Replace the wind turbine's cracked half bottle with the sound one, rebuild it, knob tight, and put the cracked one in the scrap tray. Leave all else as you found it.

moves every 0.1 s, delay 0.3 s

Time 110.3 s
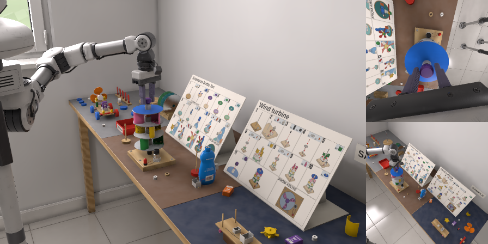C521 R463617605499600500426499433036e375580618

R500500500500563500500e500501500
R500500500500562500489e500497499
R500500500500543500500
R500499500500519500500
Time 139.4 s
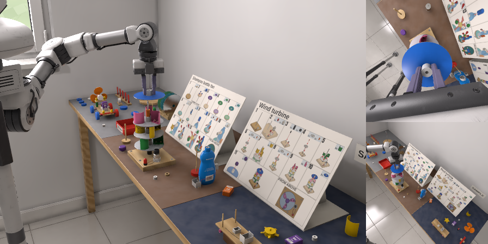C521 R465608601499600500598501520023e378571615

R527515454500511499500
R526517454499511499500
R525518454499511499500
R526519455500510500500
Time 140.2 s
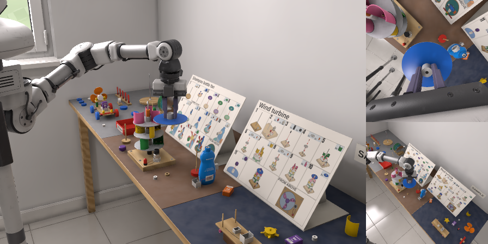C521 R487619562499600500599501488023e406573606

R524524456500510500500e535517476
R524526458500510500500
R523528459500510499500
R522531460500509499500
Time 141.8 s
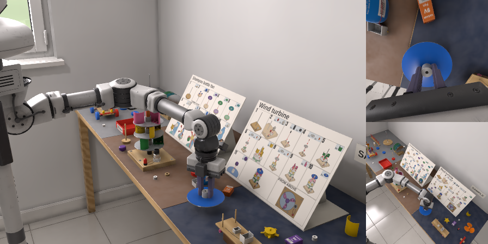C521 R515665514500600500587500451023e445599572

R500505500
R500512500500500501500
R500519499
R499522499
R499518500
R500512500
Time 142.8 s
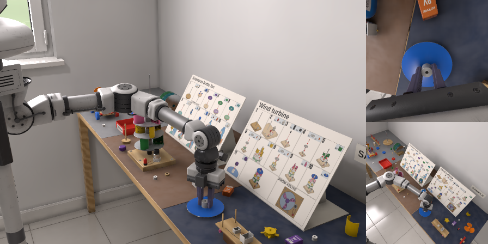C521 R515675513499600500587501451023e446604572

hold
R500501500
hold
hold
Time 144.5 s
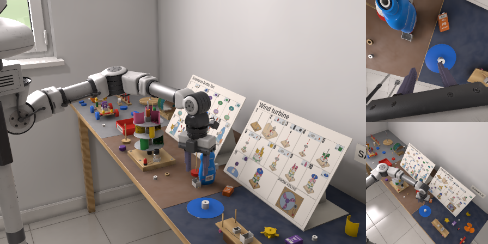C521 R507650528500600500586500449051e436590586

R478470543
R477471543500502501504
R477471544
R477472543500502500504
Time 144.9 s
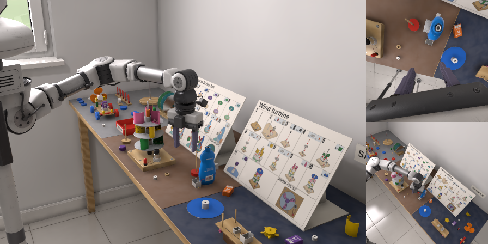C521 R498636545500600499585499447058e423584598

R477472544501502500500
R476473545501502500504e466493515
R476475545e467496514
R475477546500501500504
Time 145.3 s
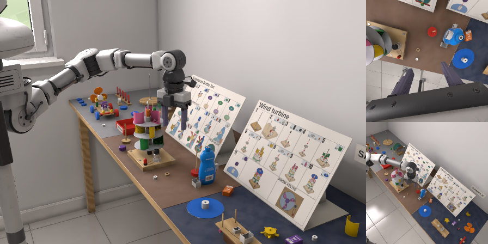C521 R489626561500600499583500445066e409578606

R475480547500502501500
R475485547500502500503
R477496544500502500500
R479507539
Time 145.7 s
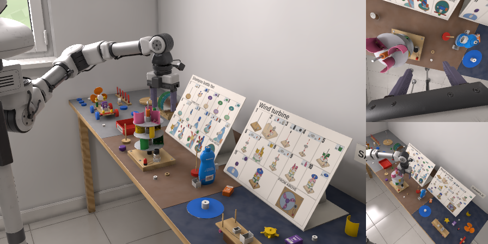C521 R478614581501600500582499443074e394576612

R487518523
R495525508
R500524500
R501519500
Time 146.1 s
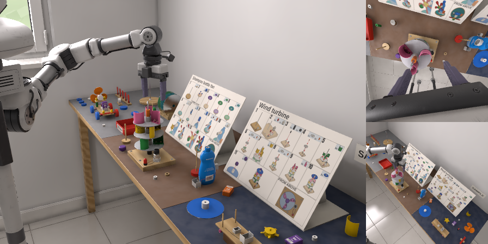C521 R468611599501600499580499441077e382577616

R500511500
hold
hold
hold
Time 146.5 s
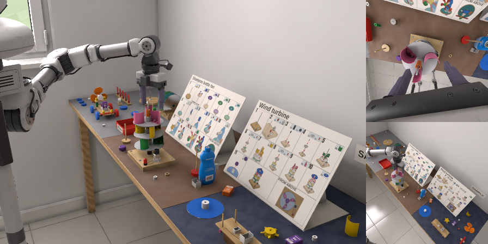C521 R467620601500600499580500441077e379581618

R500504500501500500500
R500509500501500501500
R499517500
R500521500
R500522500
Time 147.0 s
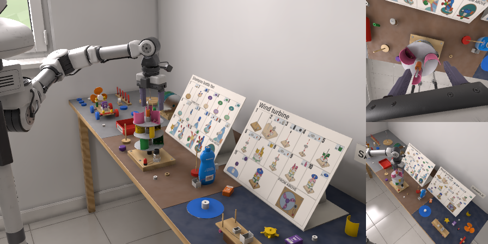C521 R467622601500600500580500441077e379582618

R500519500
R499514500e500510502
R500510500
R500506500
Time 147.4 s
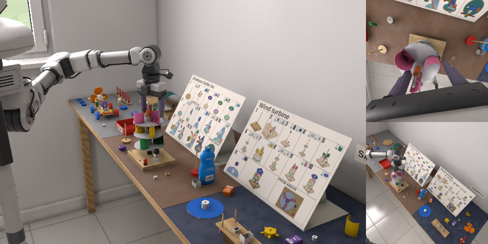C521 R467629602499600500580501441077e379585619

R500503500
hold
hold
R500500500500500500489
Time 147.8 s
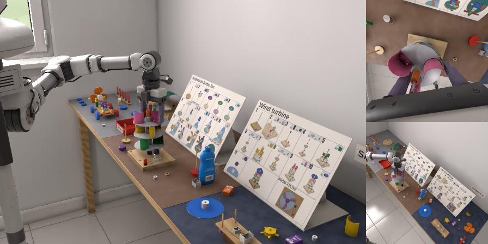C521 R467634602499600500581501441077e379588620

hold
hold
hold
hold
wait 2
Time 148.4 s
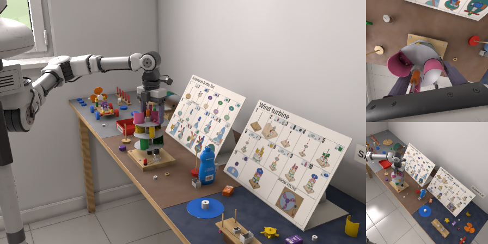C521 R467634602499600500581501441077e379588620

hold
R500495500499500499500
R500490500499500498500
R500482500499500498500
R500476500
R501472501
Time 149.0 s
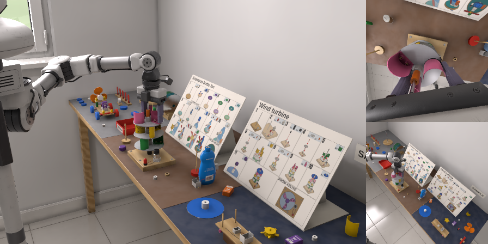C521 R467634602500600500580500441068e379588620

R501471500
R501470501
R501470501
R501469501
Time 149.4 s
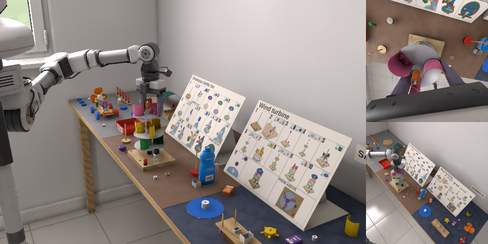C521 R467626602501600499580498441068e378584619

R501470500
R502473496500502500500
R502479490500503500500
R504488484500505500500
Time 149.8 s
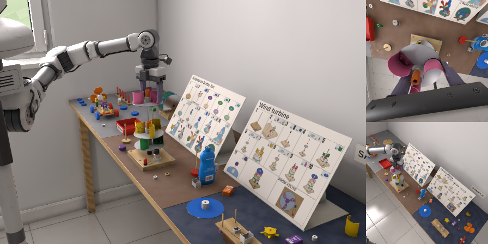C521 R467613602501600499580498441068e379578617

R506497478500507500500
R508506472500510500500
R508512469500511500500e514507499
R508517468500511500500e515511500
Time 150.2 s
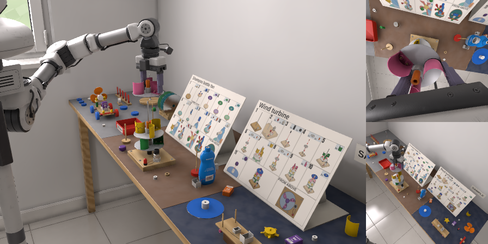C521 R468604598501600499578498438068e382573615

R508519469499510499500
R508521470499510499500
R507522471500509500500
R507522471500509500500
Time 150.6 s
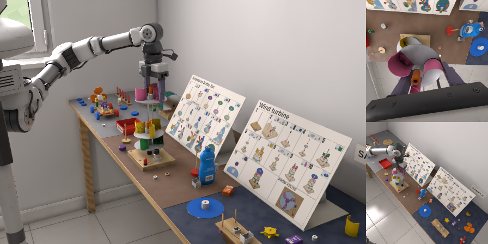C521 R471608586501600499568498427068e388576614

R507522471500509500500
R507524472499509500500
R507524472499509500500
R507524473499509500500
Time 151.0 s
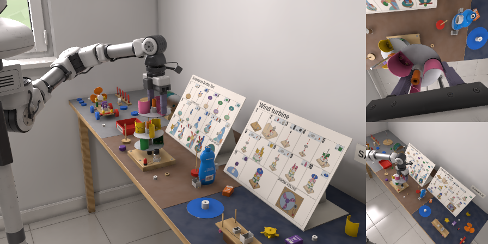C521 R474616575501600498559498419068e394580614

R506524473500510499500
R506525473500509499500
R506525473500509500500
R507525474499508500500
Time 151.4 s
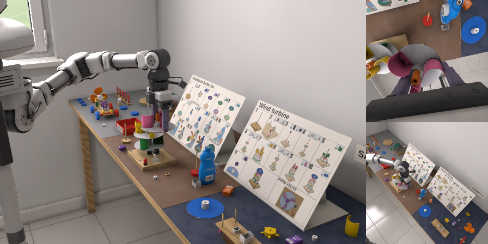C521 R477627563501600497547497412068e401584612

R506524475499508500500
R506525476500508500500
R506525476500508500500
R506525478500507499500
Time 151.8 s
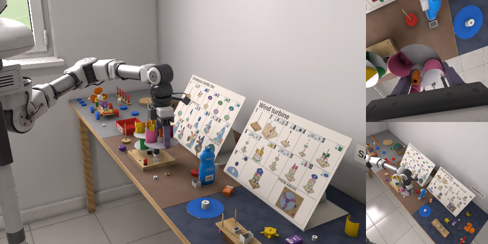C521 R480637552501600497535497406068e408589609

R505525479499507499500e515518492
R504525481500507500500
R504525483500506500500
R503524487500504500500
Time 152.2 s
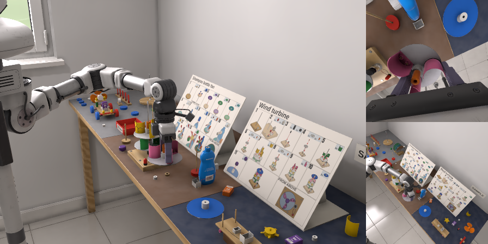C521 R483648542501600497524497403068e415593606

R502522490499503500500
R502517493
R501513496500501499500
hold
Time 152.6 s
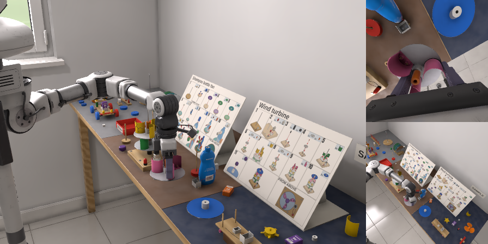C521 R484658535500600496516496401068e420600603

R500502500
hold
hold
R499503501501500501500
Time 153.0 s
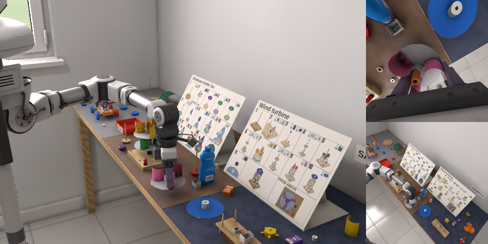C521 R485664533501600496514496401068e422603602

R499507501
R499512501
R499516500501500500500
R499517500
R500515500
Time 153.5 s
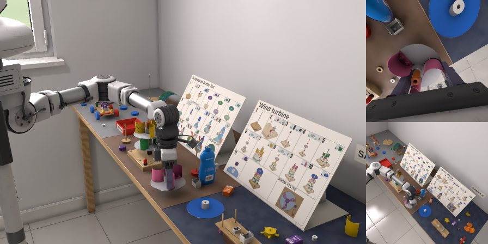C521 R485665533500600497514497401068e422603602

R500512500
R500509500
R500505500
R500502500500500500509
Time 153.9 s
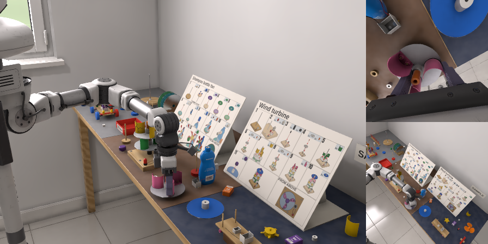C521 R484671534500600498514498401068e422606601

R500501500
hold
hold
hold
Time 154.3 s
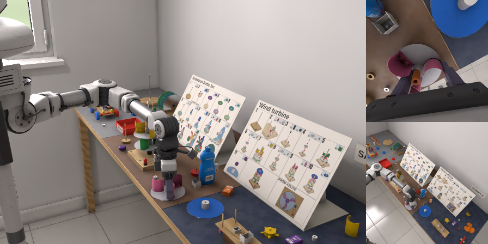C521 R484674534500600498515498401068e422607601

hold
R500492500
R500483500
R500473500
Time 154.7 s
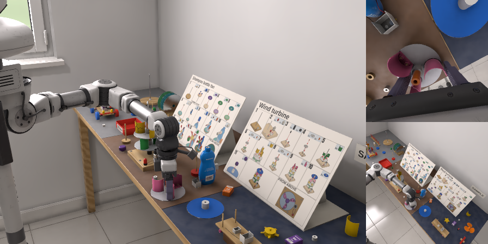C521 R484675534500600498514498401077e422607601

R500467500
R501461501
R500457503500500500495
R496453511500502500500
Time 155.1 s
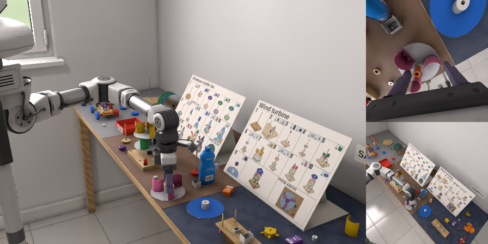C521 R484667533500600497514497401077e422604602

R491451520500503500489e483479510
R488452528500504500500e478482513
R486455533501504500488
R484459537501505501500
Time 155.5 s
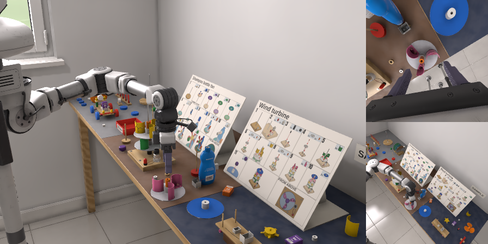C521 R483648536501600497513497401077e420595602

R482464540501506501492
R481468542500506500500
R480470544501506500492e460479513
R480472546501506500500e460478510
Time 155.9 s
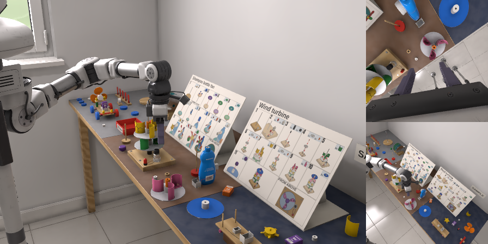C521 R477630550500600498506498400052e410587608

R479474547501507500491
R479478548501507500500
R479483550501507500490e461488506
R478490551501507501500e460490505
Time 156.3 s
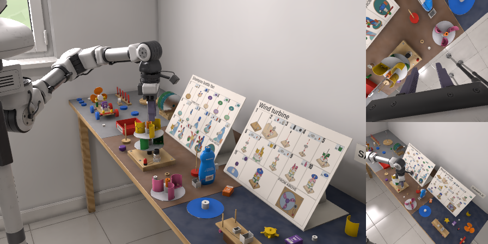C521 R469618568500600499497499400036e394580614

R477499550501507501494e463498505
R480516545501506500500e468512507
R483531538501505500500e469509505
R488542526500504500500e476510504
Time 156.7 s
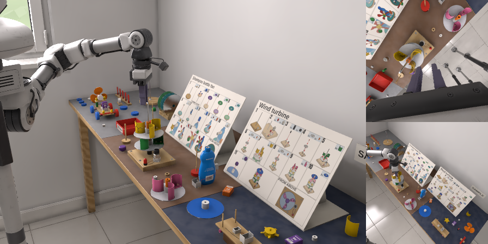C521 R460612589500600499487499401018e378577617

R493544515
R497537506500501500500
R499525502501501500497
R500512500
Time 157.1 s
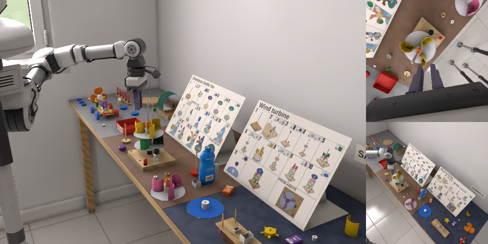C521 R454625603500600499480499402017e366580619

R500504500500500500500
hold
R500500500
hold
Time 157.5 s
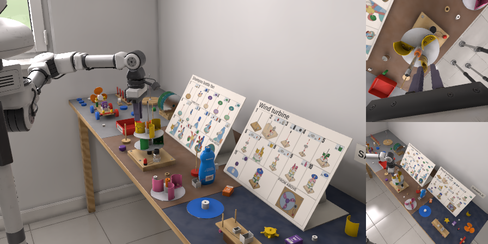C521 R453634604500600500479500402017e364585620

hold
R500504501
R500510502
R499515501
R499517500
R500515500
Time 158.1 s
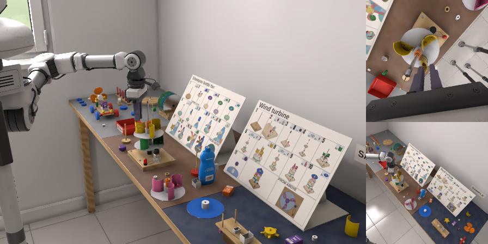C521 R453635604500600500479500402014e364586620

R500511500
R500506500
R500503500
hold
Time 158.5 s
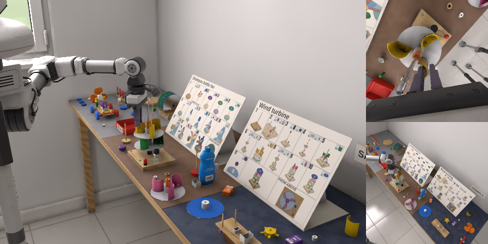C521 R453641604500600500480500402014e364589621

R500500500501500501492
hold
R500500500500500500500
hold
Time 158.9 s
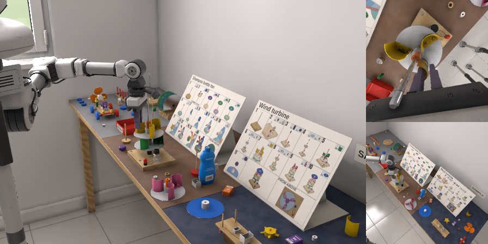C521 R453643604500600500480500402014e364590621

hold
hold
hold
hold
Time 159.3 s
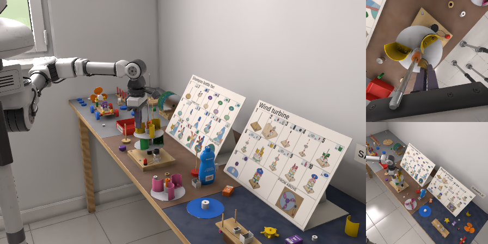C521 R453643604499600500480500402004e364589621

R500493500
R500485500
R500477500
R500473500
R501470501
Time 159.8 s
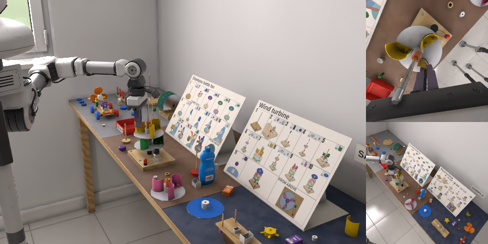C521 R453641604499600500480500402004e364589621

R499472502
R490479512500504500500
R479489525500509500500
R471500535500513500500
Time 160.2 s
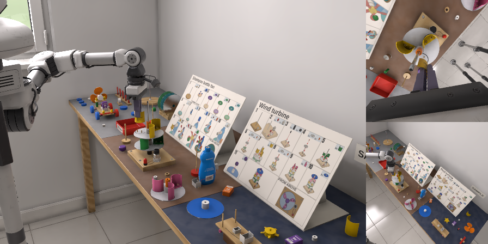C521 R453630604500600500479500402004e364584620

R468510539500514500500
R468517539500514500500
R468520539501514500500
R468522538501515500500
